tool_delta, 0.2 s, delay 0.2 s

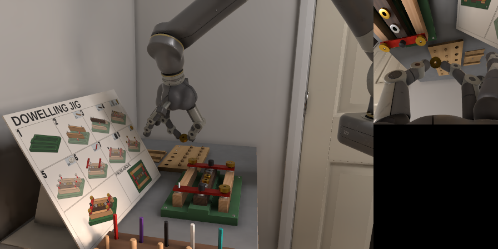R -6 239 907, 16 92 36, -89 -3 46, 22, tips 0 -24 175, 30 111 167, 0 21 178, -30 110 168. Base. Camera 1243, 0 23 97, 100 -2 0

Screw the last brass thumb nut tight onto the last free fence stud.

R534461483470512418485t500503499i500500500m500496499r500500500 B500500500
